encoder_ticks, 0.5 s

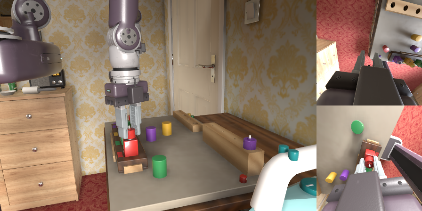R joints -14 38 24 123 1 -5 77, 318 -122 109, -1 0 -100, -89 -45 1, 27. L joints 21 19 32 97 0 31 -21, 409 320 228, 1 0 -100, -1 -100 0, 27. Torso joints 815. Base. Camera 262 -658 291, 23 95 -22, 97 -25 -4
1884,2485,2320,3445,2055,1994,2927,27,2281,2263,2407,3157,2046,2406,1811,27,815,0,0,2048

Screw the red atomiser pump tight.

1882,2419,2425,3383,2105,2012,3659,0,2281,2263,2406,3157,2046,2406,1811,27,815,0,0,2048
